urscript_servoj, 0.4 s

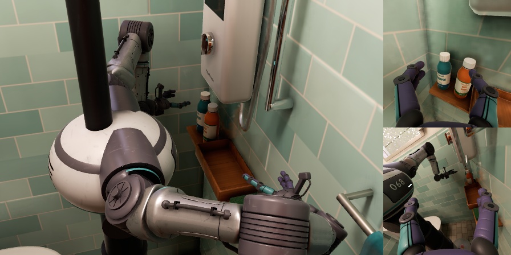R joints 130 46 18 106 36 -69 -26, 295 -110 301, -15 99 -7, 94 12 -33, 83, tips 0 -50 96, 8 49 97, -8 49 97. L joints 130 57 -36 130 -39 98 77, 257 421 189, 90 41 -12, 41 -91 -2, 64, tips 0 38 97, 8 -37 97, -8 -37 97. Torso joints 468. Camera -36 -631 844, 25 78 -58, 96 -29 3
servoj([2.2627, 0.8103, 0.3186, 1.8438, 0.6269, -1.2077, -0.4498]) # right
rq_move(0) # right
set_thumb([0.000, -0.050, 0.096]) # right
set_index([0.008, 0.049, 0.097]) # right
set_middle([-0.008, 0.049, 0.097]) # right
servoj([2.2738, 0.9951, -0.6213, 2.2632, -0.6886, 1.7078, 1.3406]) # left
rq_move(59) # left
set_thumb([0.000, 0.038, 0.097]) # left
set_index([0.008, -0.037, 0.097]) # left
set_middle([-0.008, -0.037, 0.097]) # left
set_torso([0.468])

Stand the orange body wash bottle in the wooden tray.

servoj([2.2666, 0.8084, 0.3157, 1.8440, 0.6293, -1.2098, -0.4493]) # right
servoj([1.6858, 1.1116, 0.0887, 2.1024, -0.6490, 1.7035, 1.1286]) # left
rq_move(49) # left
set_thumb([0.000, 0.039, 0.097]) # left
set_index([0.008, -0.039, 0.097]) # left
set_middle([-0.008, -0.039, 0.097]) # left
set_torso([0.467])
